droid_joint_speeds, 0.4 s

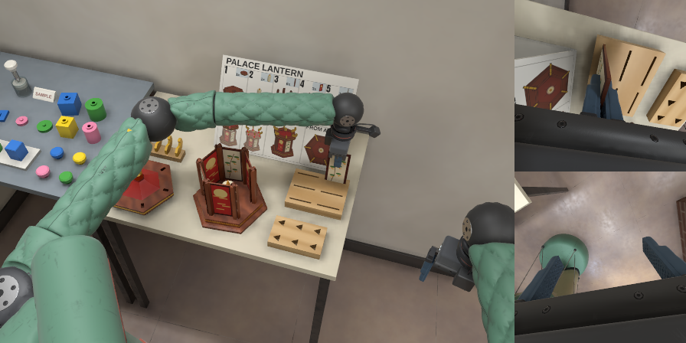R joints 15 113 6 118 120 -97 29, 510 -537 340, 0 0 -100, 0 -100 0, 110. L joints 96 8 -91 71 96 -91 -14, 875 -156 119, 0 0 -100, -98 -22 0, 3. Torso joints 467. Base. Camera -48 -439 1236, 54 33 -78, 50 -87 -2

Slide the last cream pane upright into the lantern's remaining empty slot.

[0.00, 0.00, 0.00, 0.00, 0.00, 0.00, 0.00, 0.00, 0.15, 0.11, 0.05, 0.23, 0.13, -0.07, 0.58, 1.00, -0.001, 0.000, 0.000, 0.000]
